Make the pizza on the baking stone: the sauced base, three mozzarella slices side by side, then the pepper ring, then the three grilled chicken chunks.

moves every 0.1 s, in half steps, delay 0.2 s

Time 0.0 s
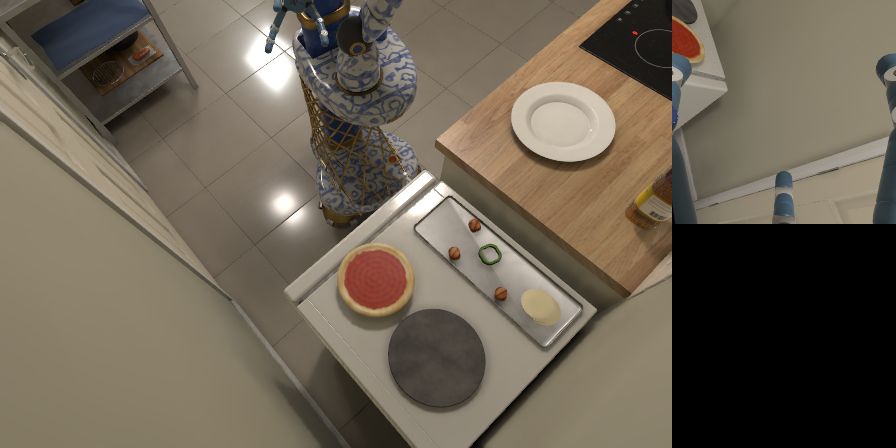C565 R454683459492513401408461502142t500418647i571541647m429541647e539674522

hold
B502497500
B508489500
B516478500
B523468500
B529460500
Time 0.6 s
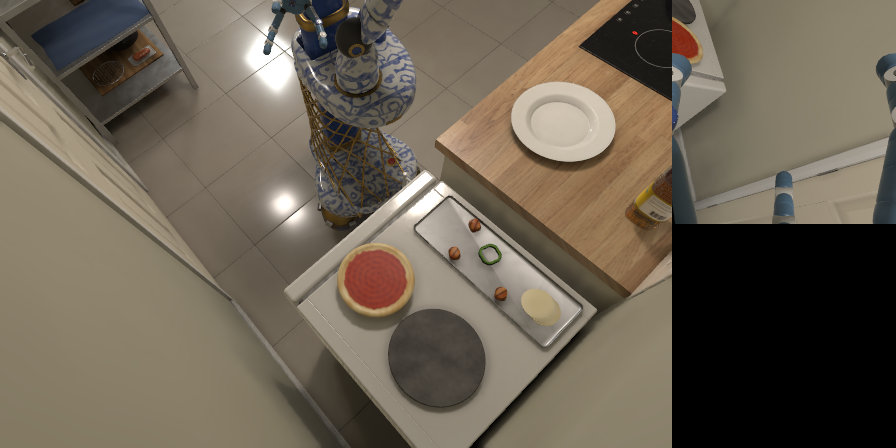C565 R452683457492513401408461502142t500418647i571541647m429541647e538674520

B534454500
B537450500
B538448500
B537449500
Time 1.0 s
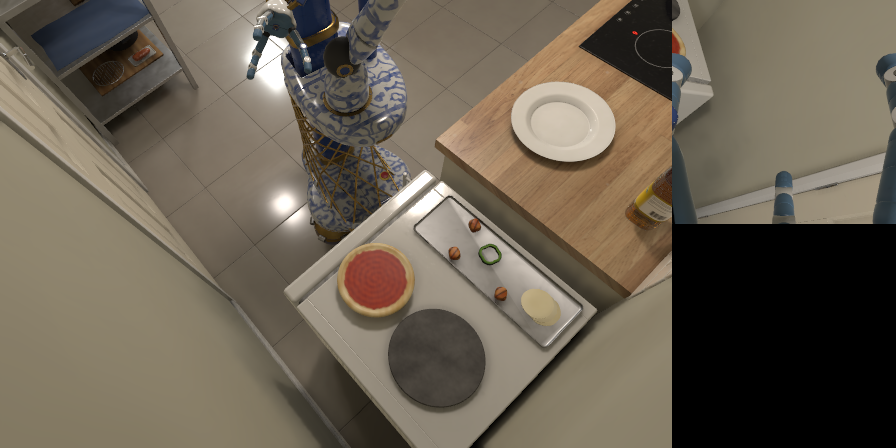C565 R443683437492513401408461502142t500418647i571541647m429541647e530674502

B535452500
B531458500
B525466499
B517476500
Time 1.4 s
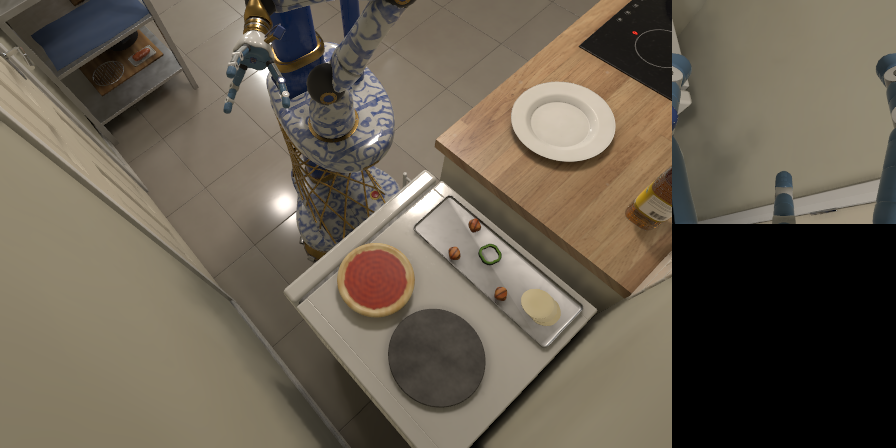C565 R431683413492513401408461502142t500418647i571541647m429541647e518674479

B509487500
hold
hold
hold
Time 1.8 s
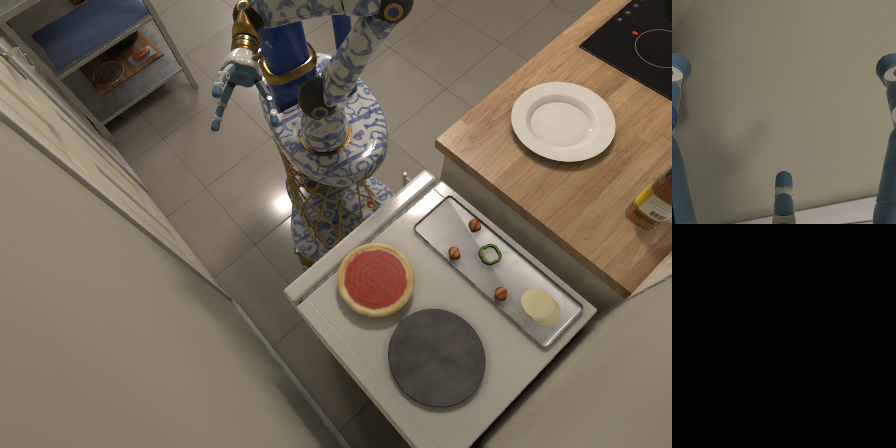C565 R426683404492513401408461502142t500418647i571541647m429541647e512674467

hold
hold
hold
R498500499
R494500494499500497500
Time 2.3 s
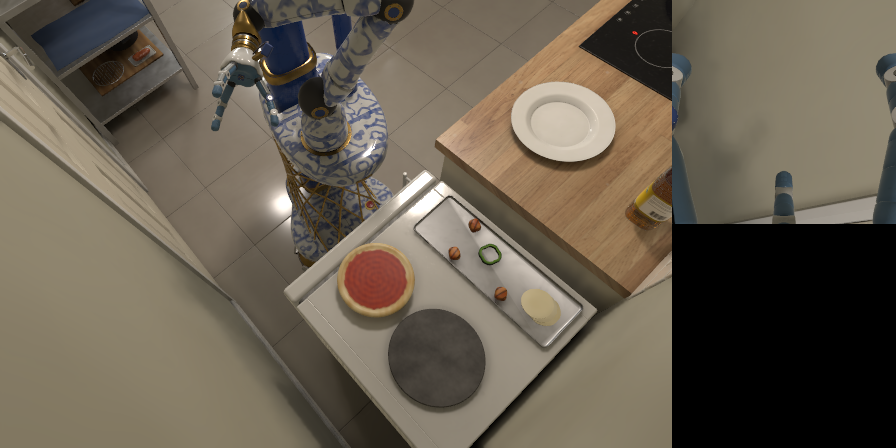C565 R426683404492513401408461502142t500418647i571541647m429541647e512674467

R489498488500502493500e489494512
R483498479501504488500e486492522
R477498470499504483500e477488528
R470498458500506478500e467482531
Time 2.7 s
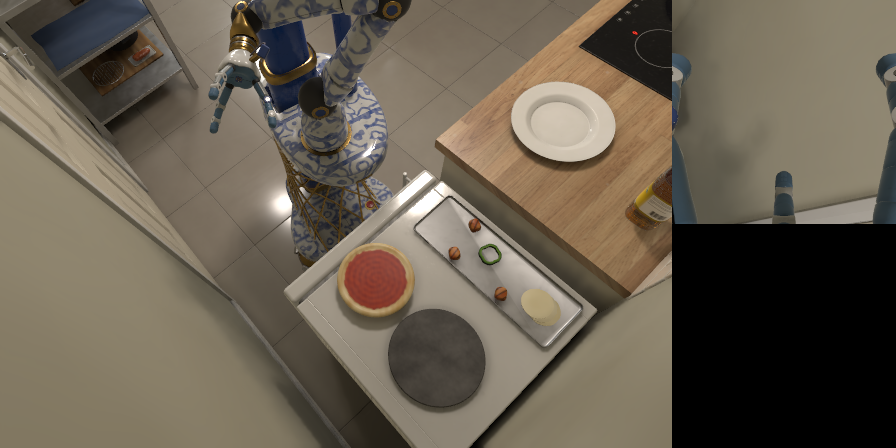C565 R425683402492514401407464503142t500418647i571541647m429541647e511673468

R466498446501508474500e459480533
R468500433501510467500e451478534
R471502421500512464500e444478533
R479504406500512461500e435474529
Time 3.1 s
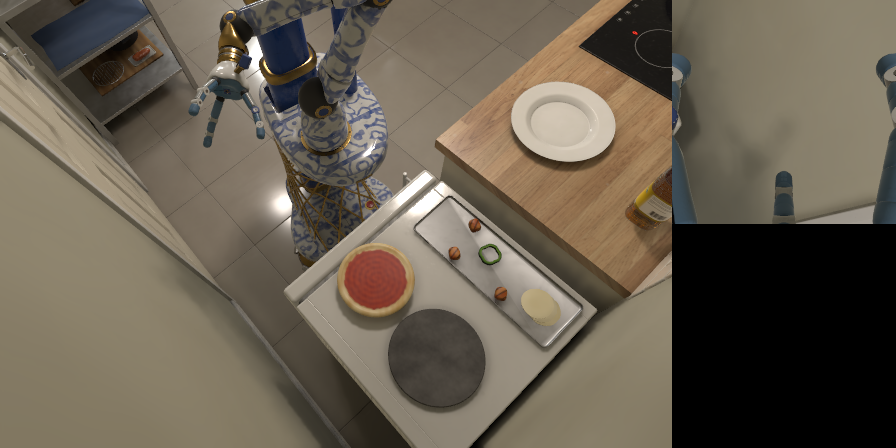C565 R418682393490516402402481506142t500418647i571541647m429541647e504669474

R489508394502514458500e428474521
R503514384501514455500e423476514
R527532381503514456500e423478504
R554578391515512467500e427480497
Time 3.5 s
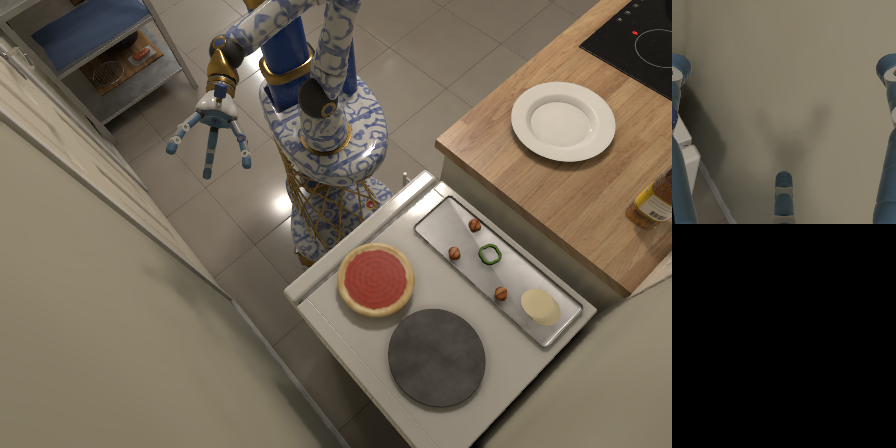C565 R414684372488520403402510515142t500418647i571541647m429541647e490664479

R580630416530508484500e433484491
R600658444538504497500e439486483
R609654460540502508500e445486468
R613632465536502515500e451486448
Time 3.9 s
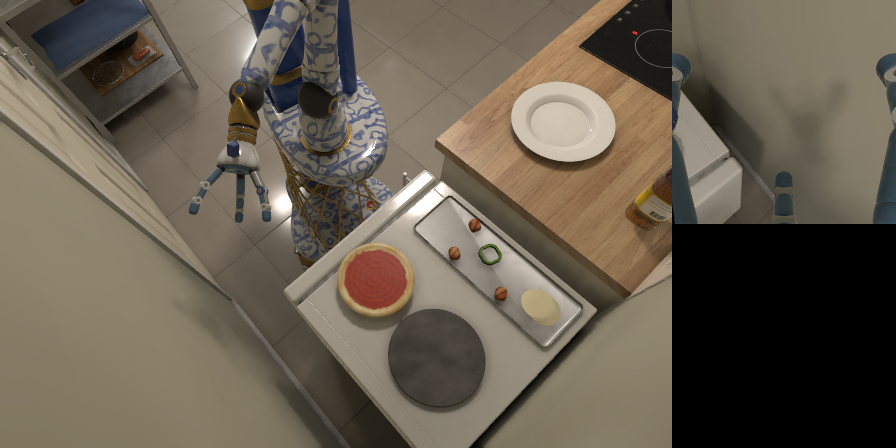C565 R426703352486536408407526524142t500418647i571541647m429541647e474660478

R615610471530502520500e461488433
R620592482524500526500e474492424
R620582501522498529500e491496424
R618566514515496534500e507500425
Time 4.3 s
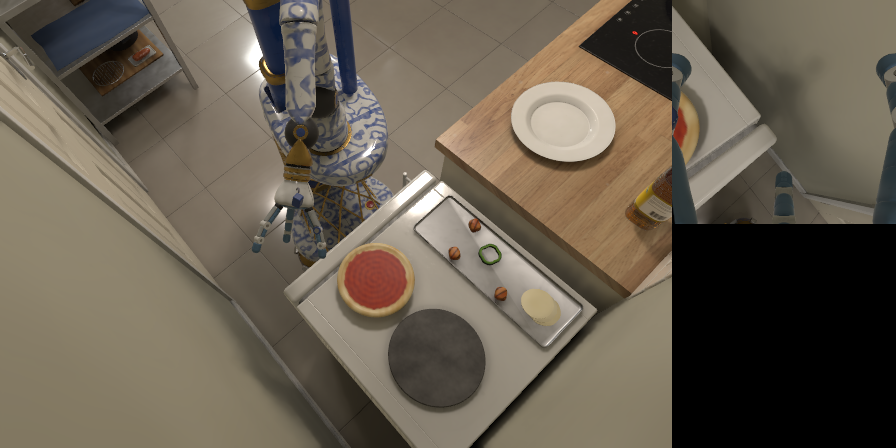C565 R450730345479555419405509531142t500418647i571541647m429541647e464657468

R613550525507496536500
R611536536503494536500
R604524543498492535500
R595514549492490533500e547512459
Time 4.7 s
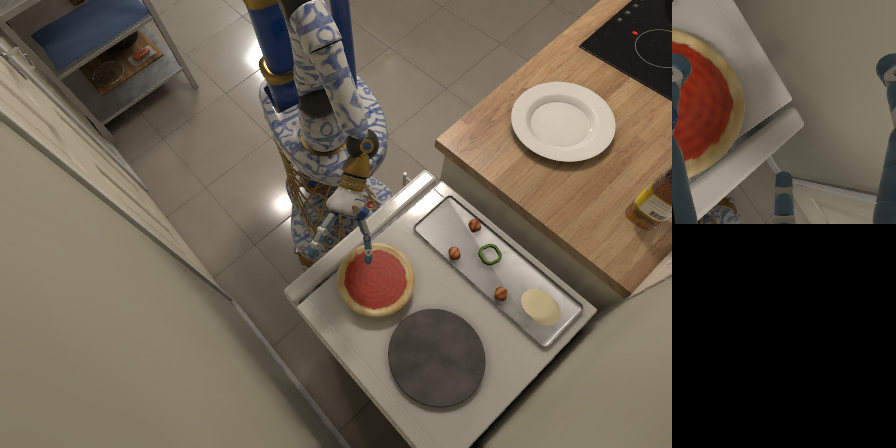C565 R475743348467555423406483528142t500418647i571541647m429541647e465657453

R585506550489490531500e551512471
R578498550487488527500
R565496546487490523500
R556494542487490520500
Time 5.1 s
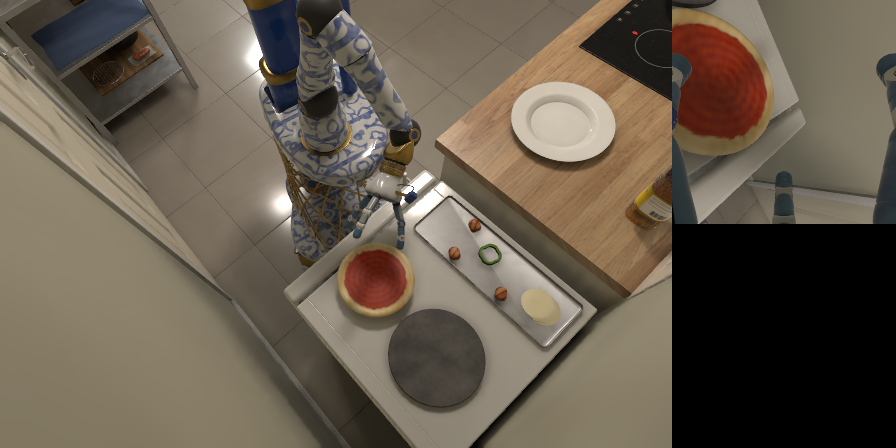C565 R494745358462542418410463523142t500418647i571541647m429541647e474659444

R548492540487492515500
R535492531489494512500
R524496521494494508500
R512498511497496505500
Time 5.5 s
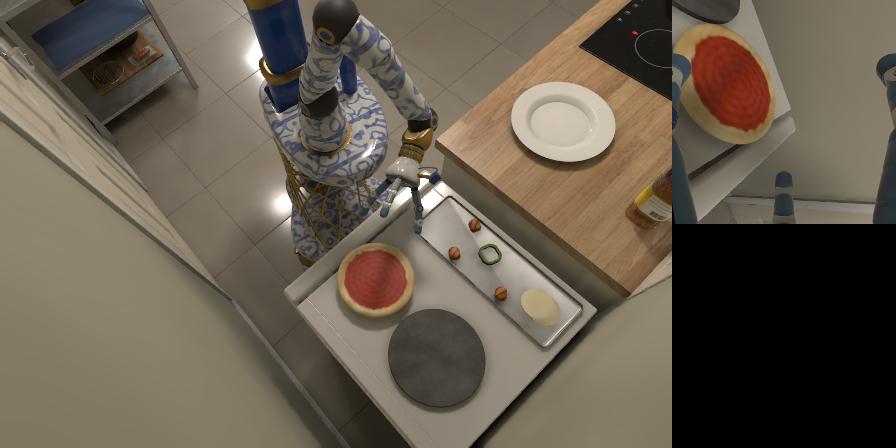C565 R506744367463529412414454521142t500418647i571541647m429541647e482661441

hold
hold
R500500500
hold
R500502500t500503500i497498500m503498500
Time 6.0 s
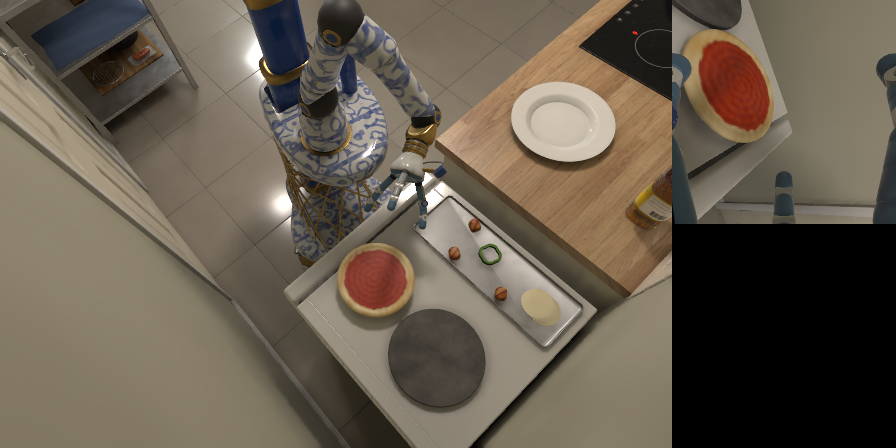C565 R508743369464526410415452520142t500418647i571541647m429541647e484662440

R499512497t500509500i492496500m508496500
R497528493t500512500i490494500m510494500
R495546489t500511500i491495500m509495500e534518475
R493558486t500508500i491495500m509495500
R493562486t500506500i497498500m503498500
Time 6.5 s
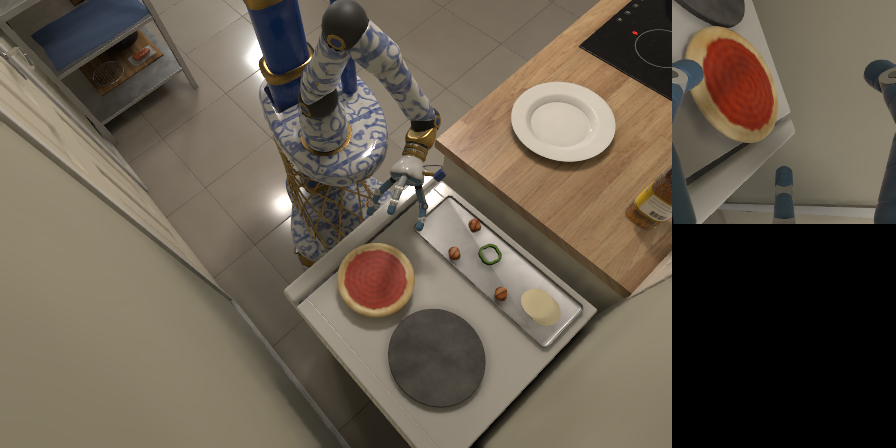C565 R508747368464526410415452520127t500428647i562536647m438536647e486663438

R493560486t500505500i497498500m503498500
R495548489t500496500i497498500m503498500
R497532493t500505501i485491500m515491500
R497516498t500501500i499499500m501499500
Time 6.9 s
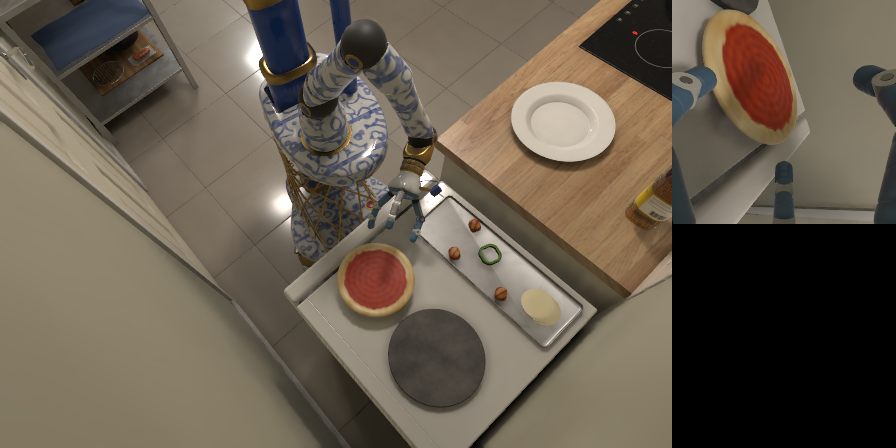C565 R507760365464526411415451521113t500436647i556533647m444533647e495670430

Rt500507500i494496500m506497500
R500500500t500499499i506504499m494504499
Rt500499499
R498504499
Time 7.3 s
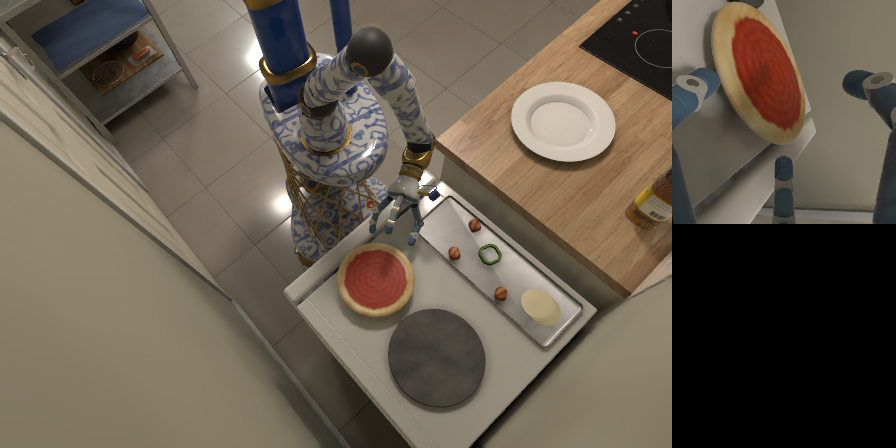C565 R506763365464526410415452520101t500439647i550528647m450529647e498672427

R496518492
R492532483
R490540476
R486542471
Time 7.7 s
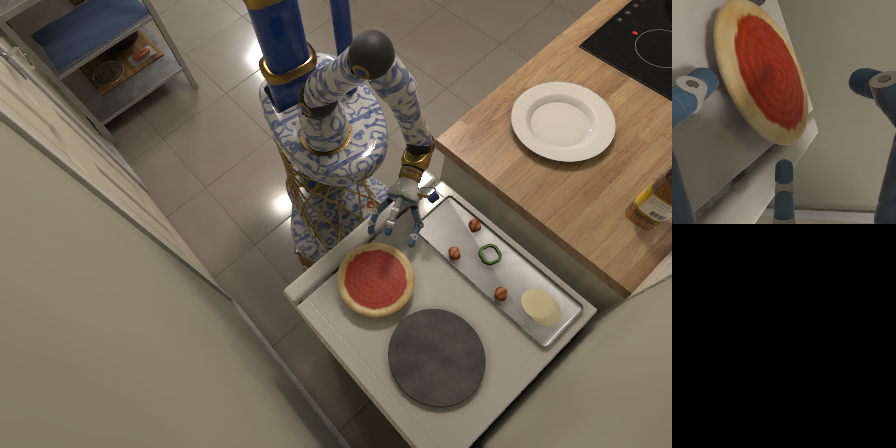C565 R506766364464526411415451520109t500437646i554531646m446531646e499673426

R485528466
R484510463
R485500466
R488500471
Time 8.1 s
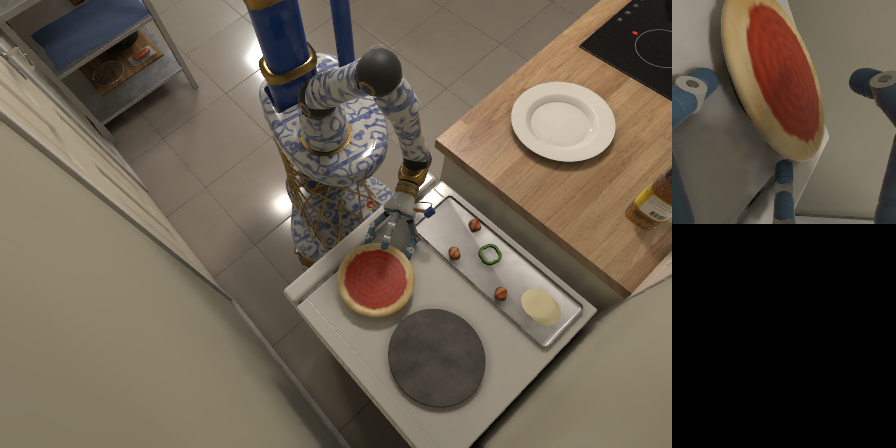C565 R503772357463526411415451521109t500437646i554531646m446531646e502679420

R492500483
hold
hold
hold
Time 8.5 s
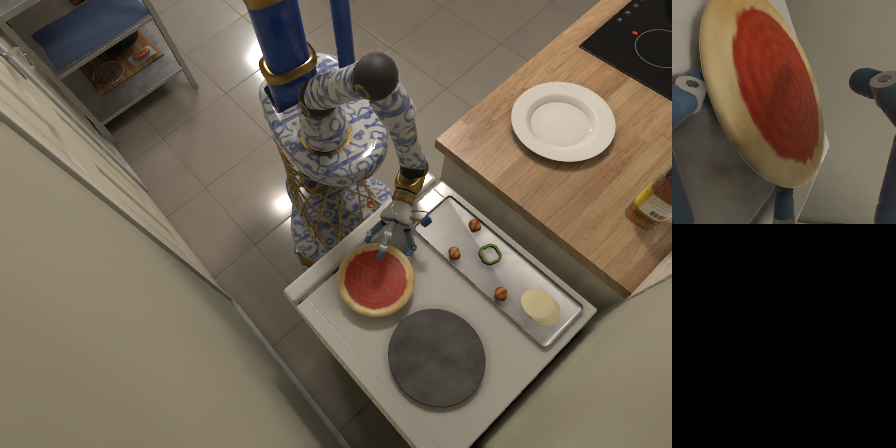C565 R501773352464526411415451520109t500437646i554531646m446531646e501679417

Ri490494500
Ri486492500
Ri494496503
Ri486492499
Ri486492498
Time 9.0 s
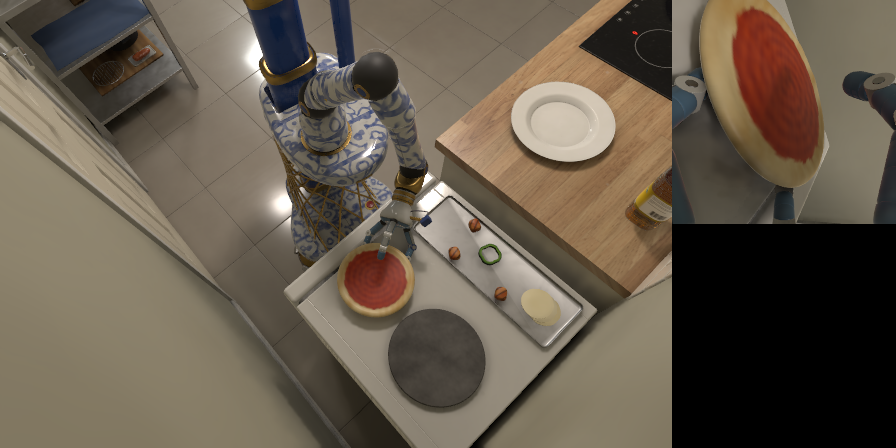C565 R501773352464526410415451520104t500437646i547527646m446531646e500679417

Ri486492498
Ri487492497
Ri487492496
Ri487493495
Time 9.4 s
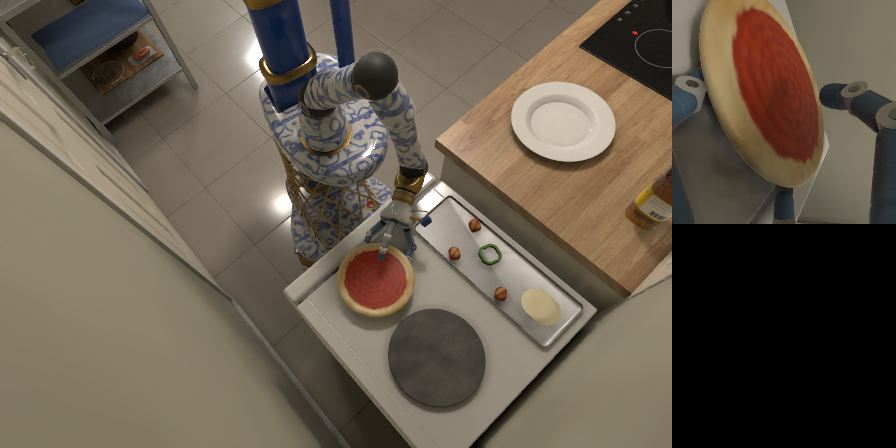C565 R501773352464526410415451520093t500437646i532519646m446531646e500679417

Ri488493494
Ri488493494
Ri488493493
Ri489494493
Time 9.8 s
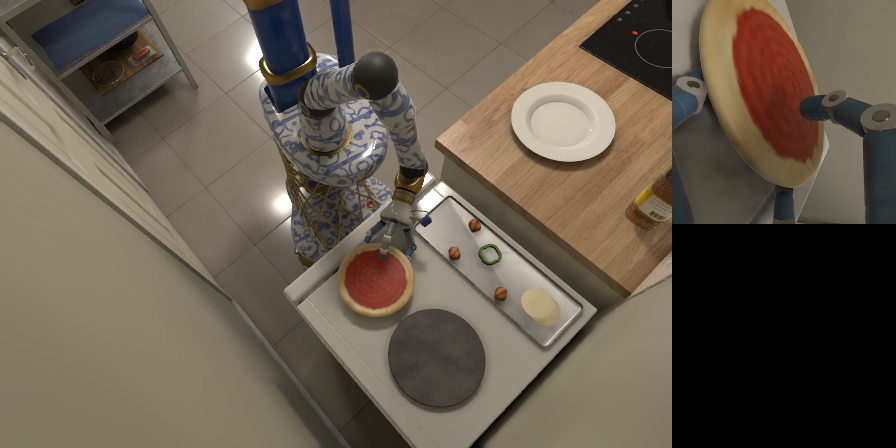C565 R501773352464526410415451520082t500437646i518510641m446531646e500679417

Ri490494494
R500498500i491495495
R500496500i492495495
R500496500i492495495
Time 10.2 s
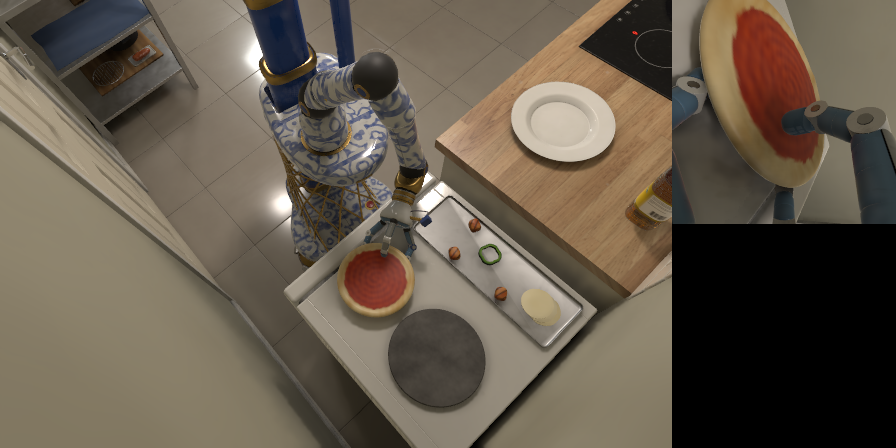C565 R501773352464526411415451520071t500437646i505503633m446531646e500679417

R500494500i492496495
R500494500i492496495
R500492500i493496494
R500488500i494496495
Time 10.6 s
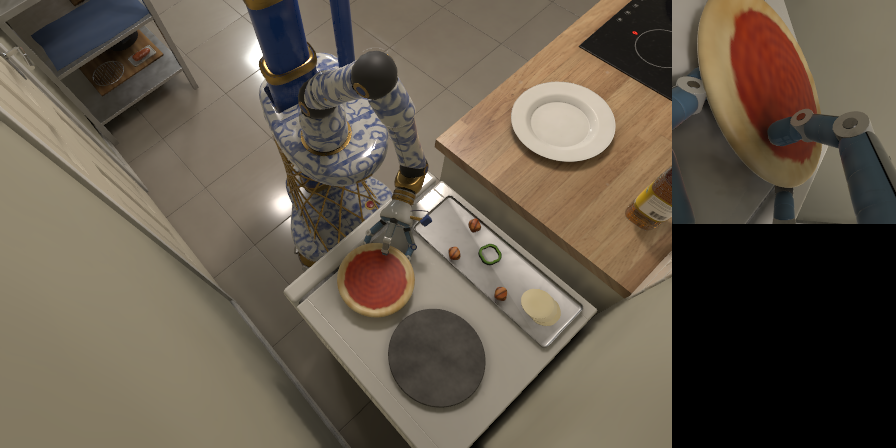C565 R501772352464526411415451520072t500437646i495497627m446531646e500679418

R498478499
R499466497i495497495
R502454497i493496493
R506452492498498499500
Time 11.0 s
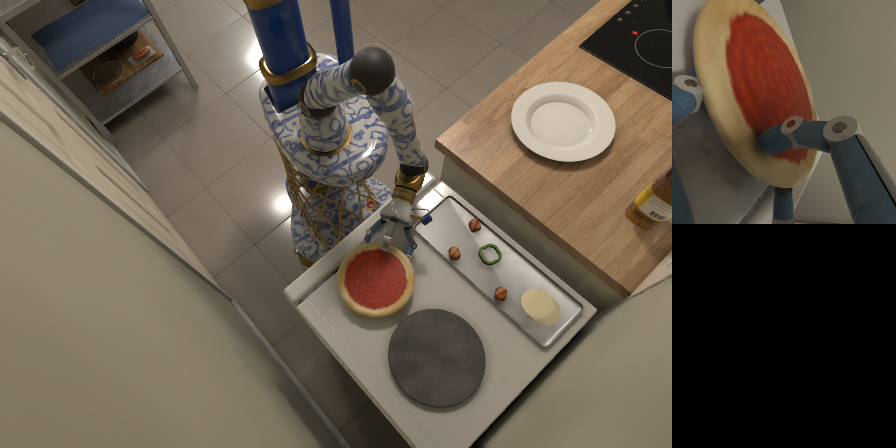C565 R501769352464526411415451520076t500437646i489494624m445531646e498677419

R513460473498490499500i493496492
R523472451500482500500i492496490m504503501
R534486431500474500500
R542496420498468499500
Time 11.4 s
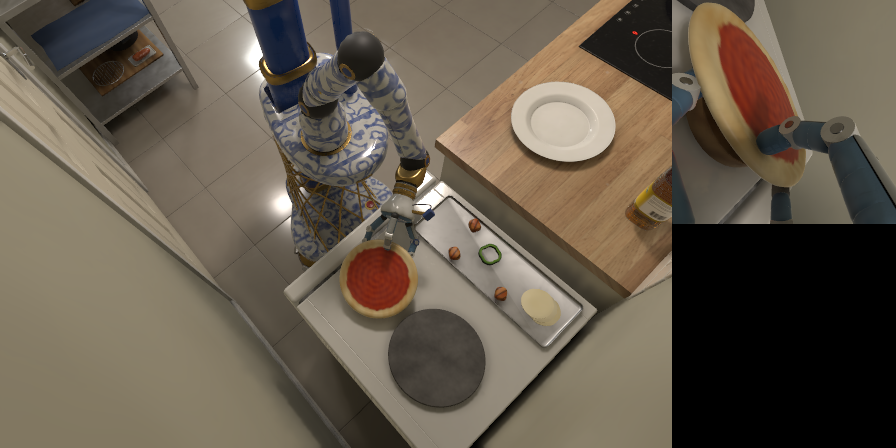C565 R502760349467526409414452518079t500436646i489493624m442529646e493671424

R545500415498464499500
R544500414500464500500
R544500414500464500500
R545502412500464500500
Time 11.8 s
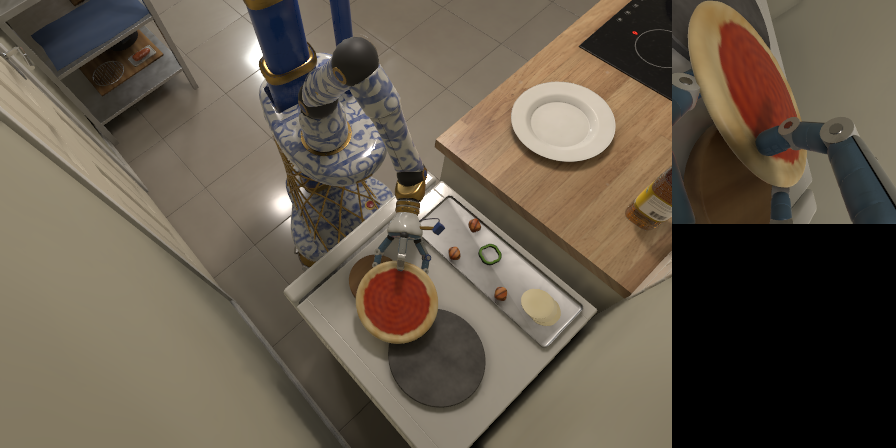C565 R511758333486526404412452500080t500436646i488493623m442529646e490672420

R544500414501464498500
R539502420499466497500
R529520442498474499500
R519536465500484500500
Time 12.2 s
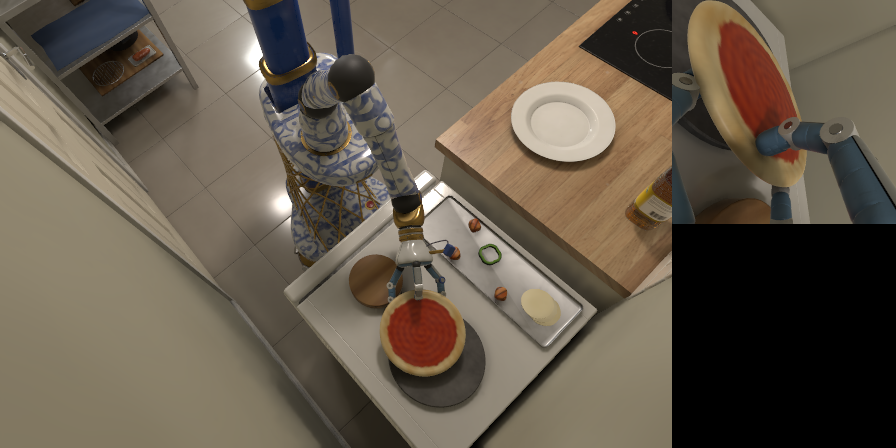C565 R521758314509526404415452479080t500436646i488493623m442529646e488676413

R510540485500492500500
R502534497e497524472
R500530500e497520479
R502526501
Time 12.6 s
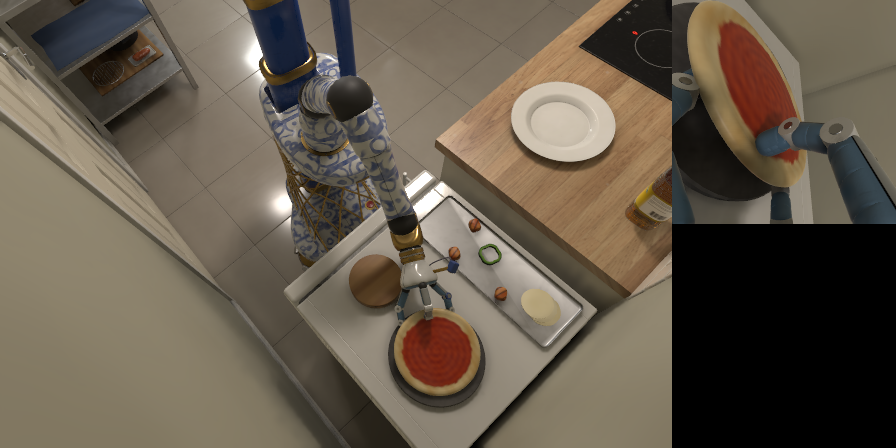C565 R525764306520526406418452469080t500435646i488493623m442529646e487682405

R502514501
R499506502i500500499
Rt500502500i500500498
Ri499499497m502501500
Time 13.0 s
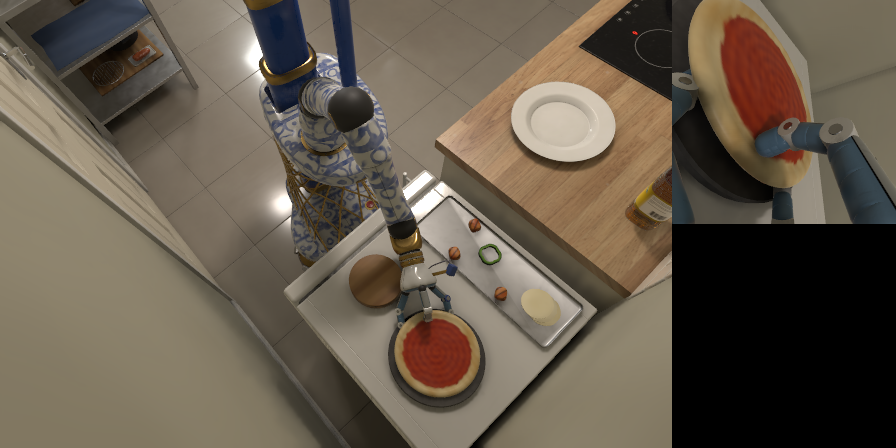C565 R525769306521526406418451469080t500435646i488493622m444530647e487685402

Rt500501500
R501500496509500501500t500499500i499499499m500499500
R502498494515498503500i500500501m499500500
R501496491519498503500t500498500i501500501m498500500
R502496489523500506500t500497500i502501501m497501500
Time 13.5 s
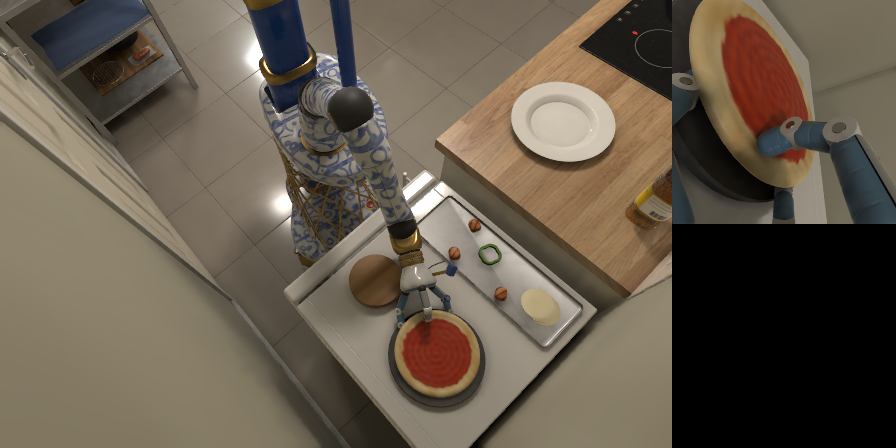C565 R525769306521528406418452468077t500436646i489494622m445531647e487685402

R501496491523500506500t500496500i502501501m496502500
R502496494523500506500t500492501i514508511m493504500
R502498497521500505500t500483500i529517518m487508499
R503500502517500504500t500485500i542524519m482511498
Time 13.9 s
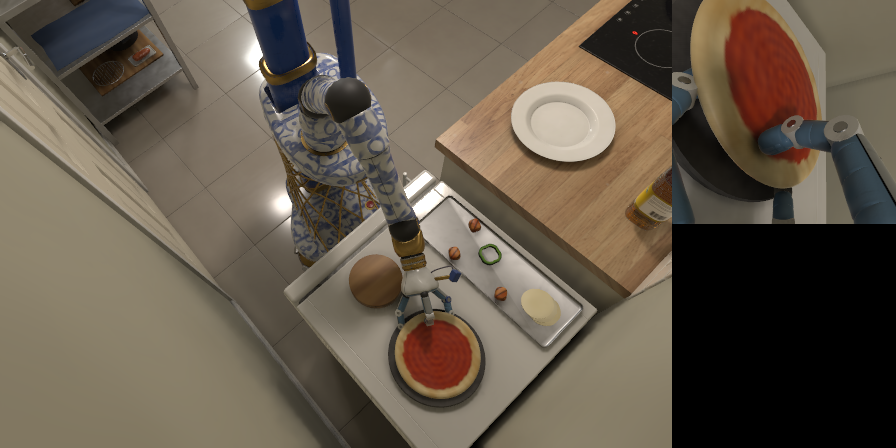C565 R526769304520542412420454460078t500435646i490494623m444531647e486682405

R499502512509500501500t500482497i543525514m483510497
R498504521t500484496i538522507m487507496
R494504527t500488496i531518503m490503496
R493500532t500493497i524514500m493500497
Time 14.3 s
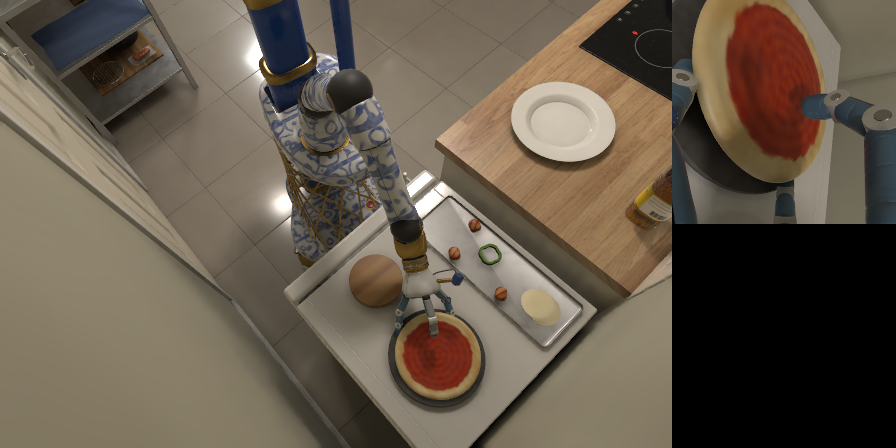C565 R526768304519552417421458456110t500424649i528516644m431543647e487679408

R494486527502500501500t500498498i516509499m502497501
R495474521503500502500t500502501i508505499m507496503
R498468511505500503500t500504502m508495503
R499468504505500503500m507496501
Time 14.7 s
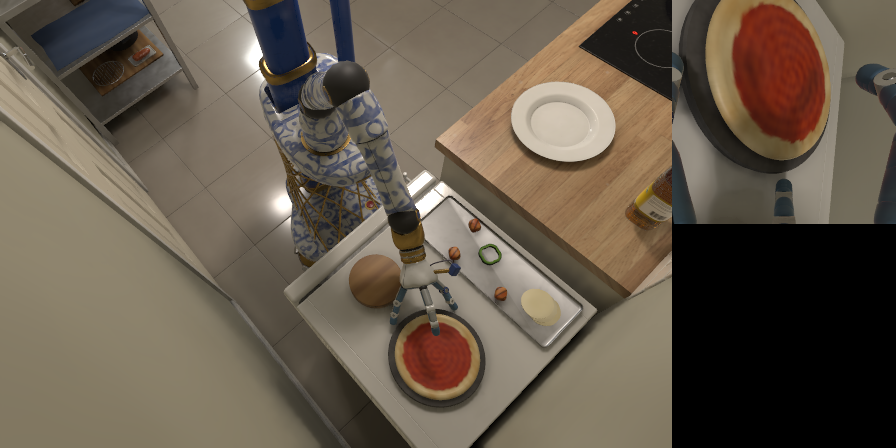C565 R524767310519553417421458455142t500414645i561535647m422545644e485676411

R499480502m506497501
R500490500t500503500m504498500
R498498499501500498500t500503500m504498500
R500500500t500504500
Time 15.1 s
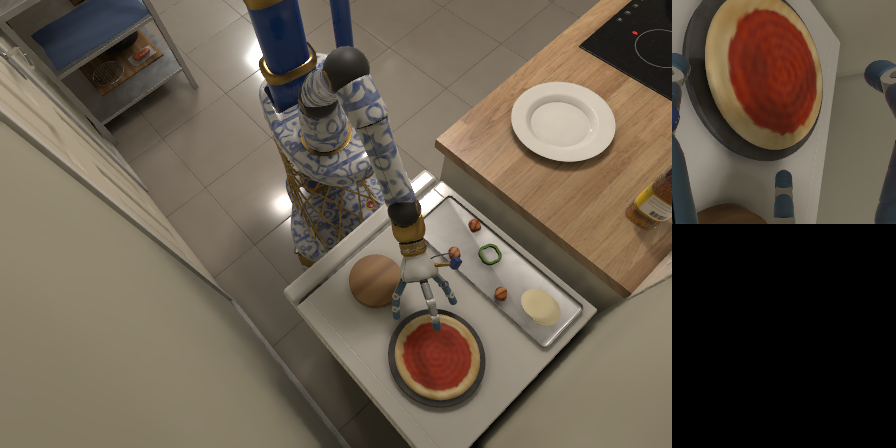C565 R524761312518556419422458454141t500417647i563537646m432539647e486673417

R500500500500500500500t500504500
Rt500504500
Rt500504500
hold
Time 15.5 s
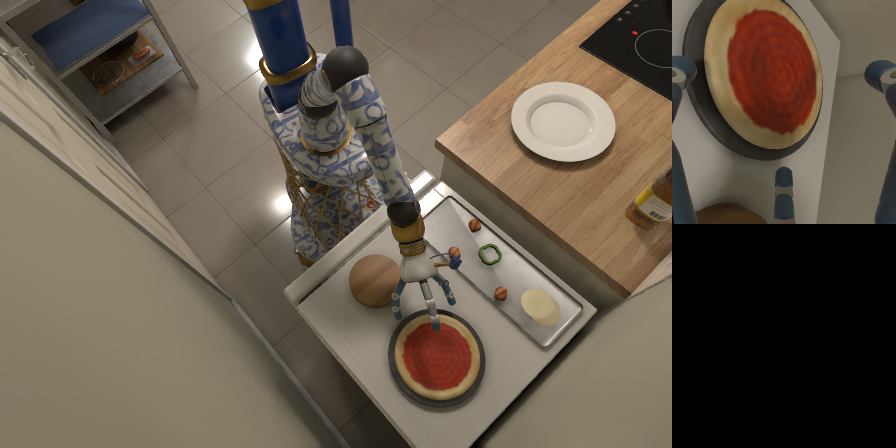C565 R524761312519556419422459453134t500422647i563537646m436537647e486673417

hold
R498500499
hold
hold
hold
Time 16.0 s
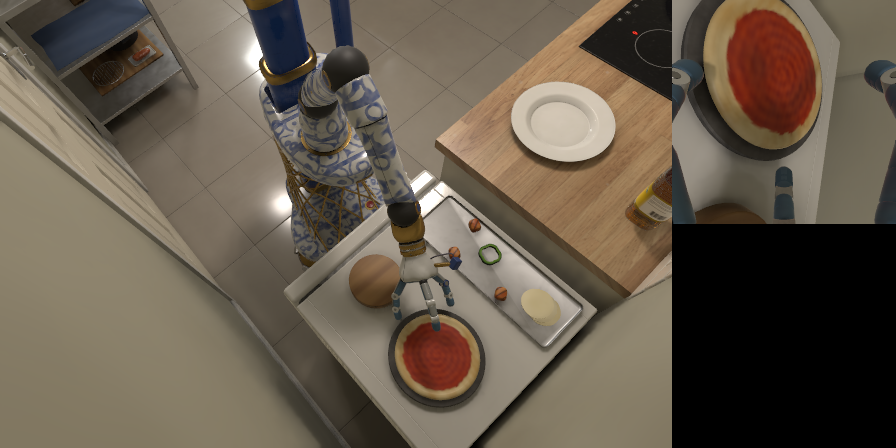C565 R524761312518556419422459454132t500426647i563537646m436537647e486673417

R512494503t500504500i495497500m505497500
R529488507503496499500t500510500i490494500m510495500
R558492515504492498500t500510500i489494500m510494500
R580502520507490497500t500508499i489494500m510494500
R598506522508490496500t500506499i489494500m510494500
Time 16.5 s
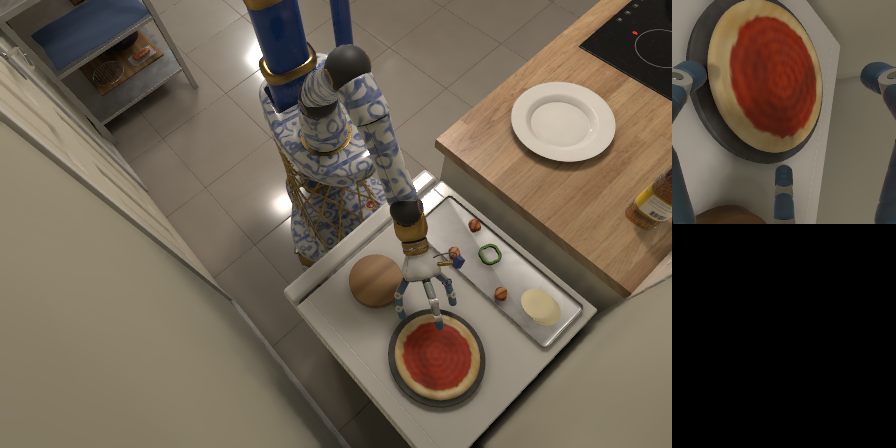C565 R527760312519556420422459452122t500430647i559534646m440534647e487672418

R606506525508488496500t500505500i489493500m510494500
R604508524508488496500t500506500i489493500m510494500
R606508525508488496500t500508500i489494500m510494500
R609504525508486496500t500509500i490494500m510494500
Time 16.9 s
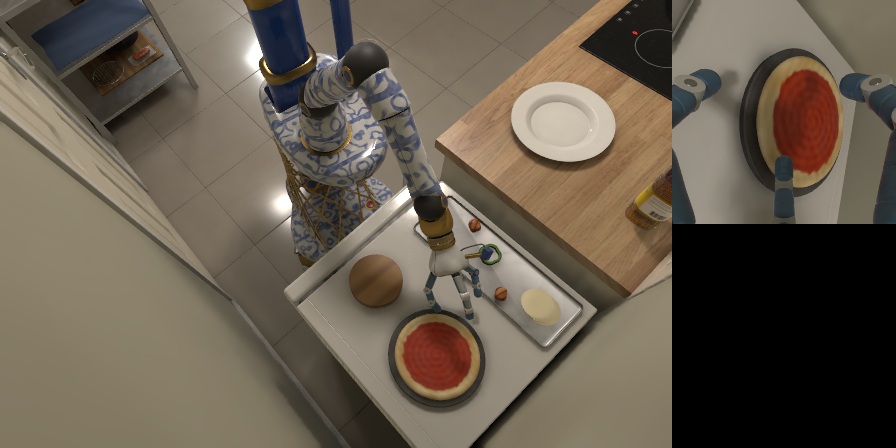C565 R546761317527560425425464445096t500440646i546527646m453527647e497675421

R609502528508486496500t500509500i490494500m510494500
R608502526508488496500t500508500i490494500m511494500
R603506523506488494500t500511500i490494500m511494500
R595518520506488494500t500512500i496498500m506497500
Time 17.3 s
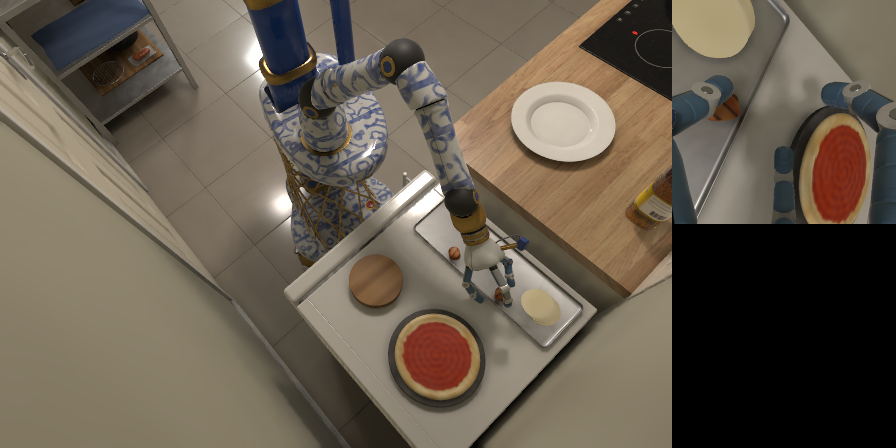C565 R569763323536564432430471435071t500450647i534520646m464521647e518685431

R581530519505490496500t500512500i496498500m505497500
R554536512t500512500m503498500
R527536506501498498500t500502499i495497498m506497498
R509522501t500508497i486492495m515492494
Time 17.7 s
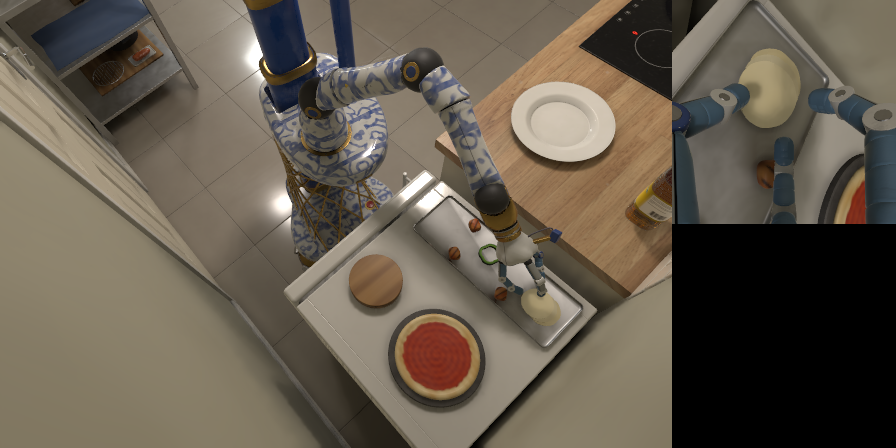C565 R589767328543566438434476429049t500463647i526515646m473516647e528696434

Rt500503500i500500501m500500501
Rt500508498i495497498m506496498
Rt500498502i507504503m493504503
R500500500t500499501
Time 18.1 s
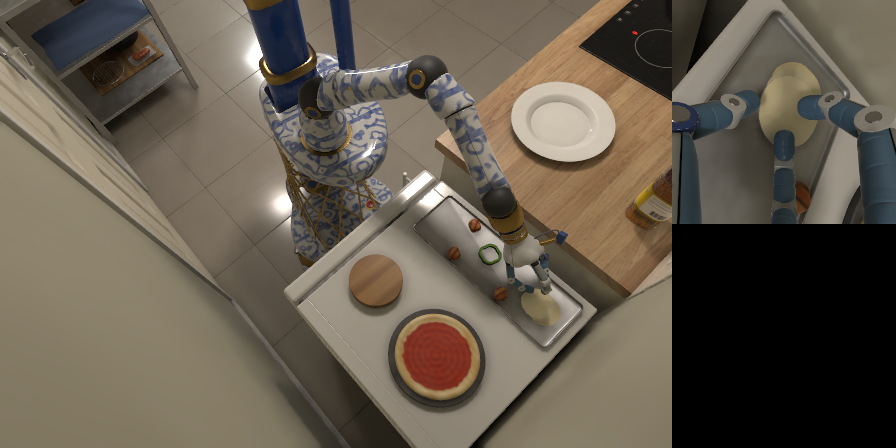C565 R593772329543566439435476428029t500472645i517510644m483510644e530700433

R499504497
R499506494
R500508493
R502508494499500497500
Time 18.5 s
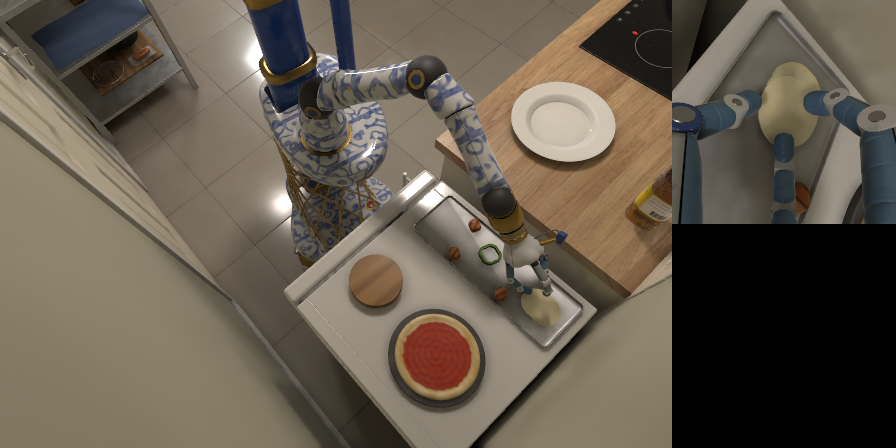C565 R593772328544566439435477428039t500472646i523513647m477513646e529700432

R501510496
R498510496500500500500
R498510499
R500510500
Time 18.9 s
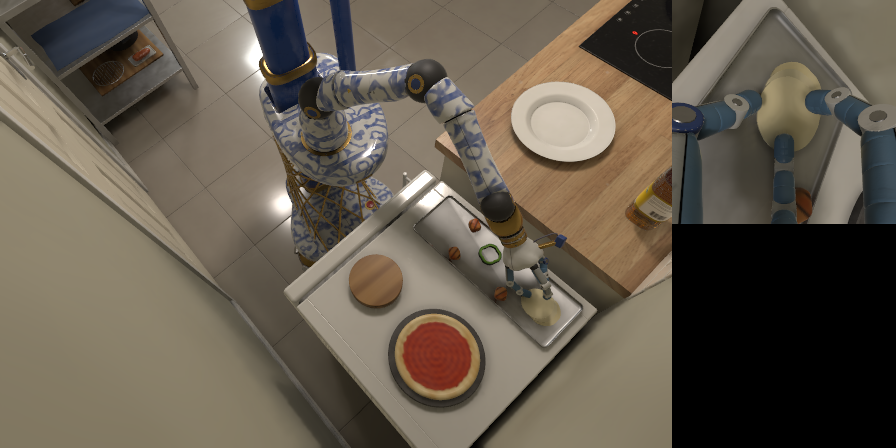C565 R593774327544566439435477428040t500472646i524514647m476514647e529700430

R500498500m498500500
hold
Rm496500501
Rm498500501
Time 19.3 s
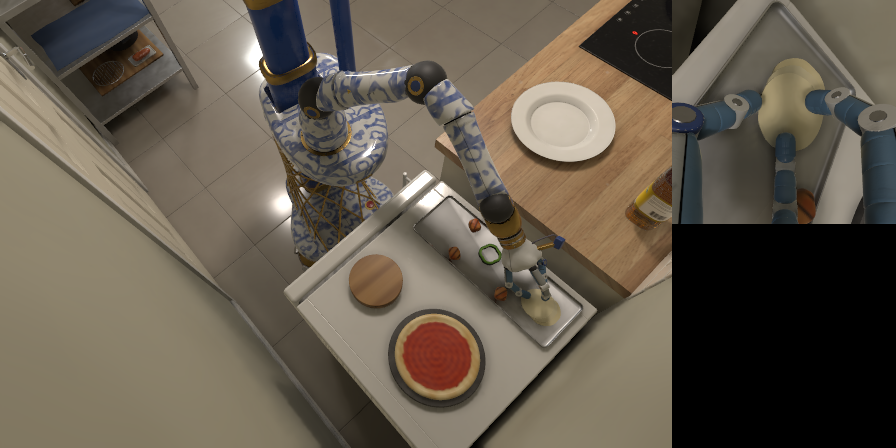C565 R593775327544566439435477428039t500472646i524514647m478514646e529701430

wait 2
R498504503
R497506508
R495506521
R495504533m496499501
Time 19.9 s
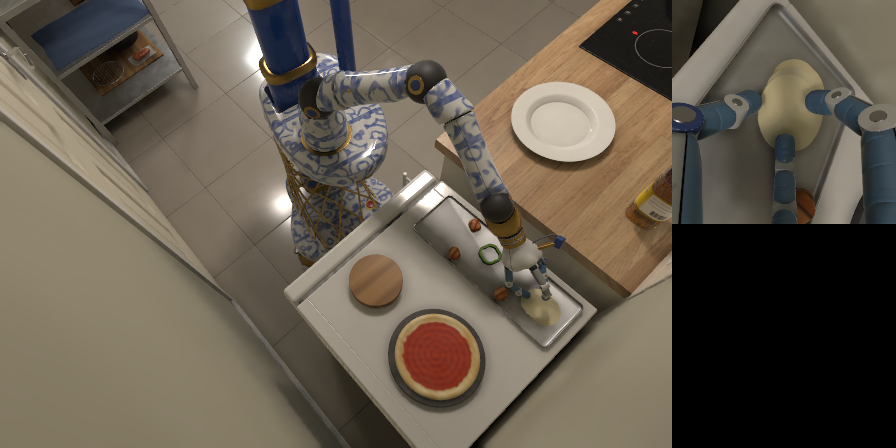C565 R593775327544566439435477428039t500472646i524514647m478514646e529701430

R494502542m495499501
R492502540m494498501
R495496526
R498490506m493498501
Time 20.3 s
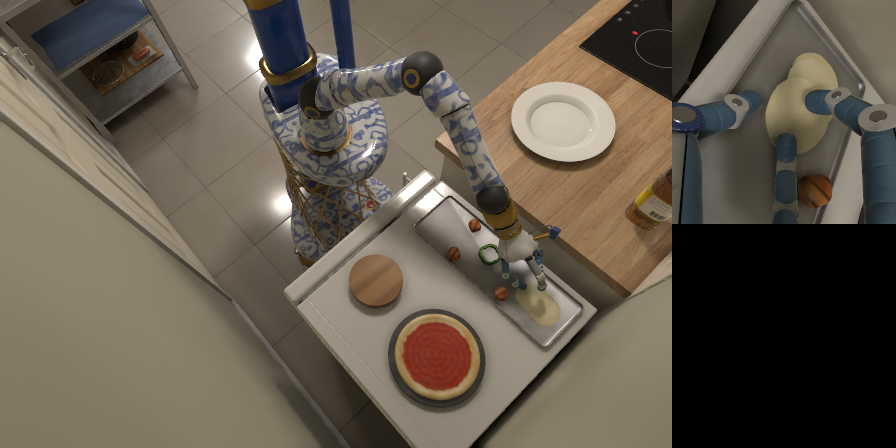C565 R592775334544565439435477428039t500472646i524514647m479515646e527696432

R497488486501500503500
R494488469498500506500
R492494461496500507500m501501500
R493502464496500507500m503501499
